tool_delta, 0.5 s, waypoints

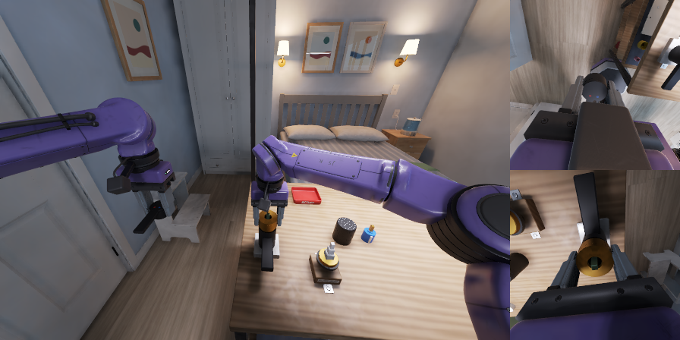R 38 377 364, 0 100 0, -100 0 2, 56. L -235 292 317, 0 100 0, 100 0 -6, 41. Base. Camera 502, 0 50 87, 100 0 0

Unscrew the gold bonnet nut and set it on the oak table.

R494492437500500508490 L500500500500500500490 B500500500
